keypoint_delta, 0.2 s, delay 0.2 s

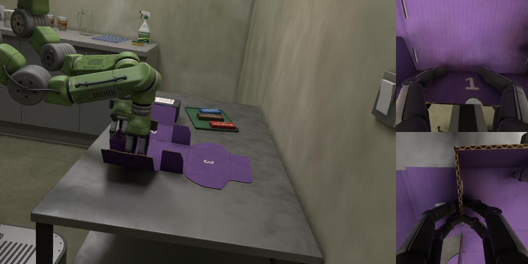R -123 470 997, 0 100 1, 8 -1 100, 0, tips 18 -7 146, 18 7 146, -18 6 145, -18 -5 146. L -196 467 1137, 0 100 3, -8 3 -100, 61, tips 18 38 147, 18 -38 146, -18 -39 147, -18 38 147. Base. Camera 496, 5 34 94, 99 -15 0

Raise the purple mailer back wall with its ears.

R498502500502501500502501500t500508496i500488494m500489495r500511495 L504521500500501494500501503t500500500i500500500m500501500r500501500 B500500500
